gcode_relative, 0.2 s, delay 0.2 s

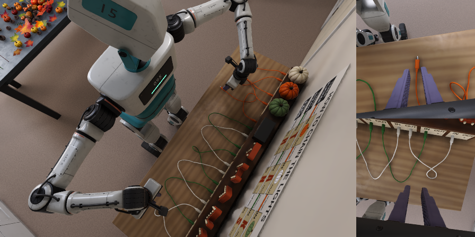R 370 -371 231, 6 0 -100, 0 -100 0, 26. L 329 301 72, -25 0 -97, 1 100 0, 26. Base. Camera 493 -247 1123, -25 22 -94, 82 57 -9

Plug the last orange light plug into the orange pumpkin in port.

T2 G91 G1 X-1.8 Y1.2 Z-1.1 A0.0 B0.1 C-2.1 S25.5
